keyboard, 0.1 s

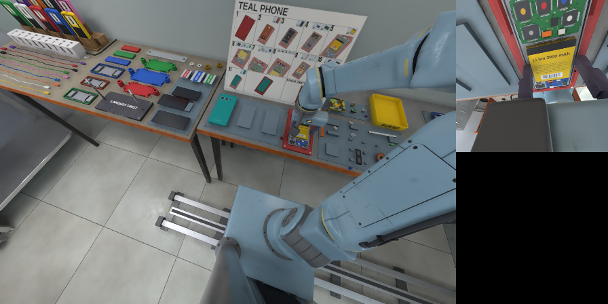R 246 462 344, 1 100 0, 95 -1 -30, 62. Base. Camera 1309, 0 89 46, 100 0 0

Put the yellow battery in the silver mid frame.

> r1 z10
